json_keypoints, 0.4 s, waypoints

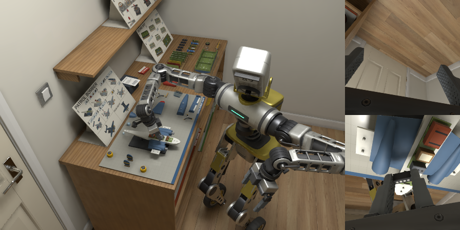R 345 -303 122, -29 14 -95, -43 -90 0, 25. L 359 282 271, 29 -17 -94, 50 86 0, 110. Base. Camera 948 569 1228, -46 -58 -67, -76 65 -3
{"right": {"points": [380.6, -320.3, 235.1, 355.1, -283.0, 121.6, 335.5, -323.7, 121.7]}, "left": {"points": [324.3, 302.7, 384.2, 392.0, 338.3, 271.2, 326.5, 226.0, 271.3]}, "base": [0.0, 0.0, 0.000]}

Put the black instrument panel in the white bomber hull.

{"right": {"points": [314.8, -312.7, 226.3, 301.5, -272.6, 113.6, 284.7, -283.5, 113.5]}, "left": {"points": [324.2, 302.3, 384.4, 391.9, 338.0, 271.5, 326.5, 225.7, 271.5]}}
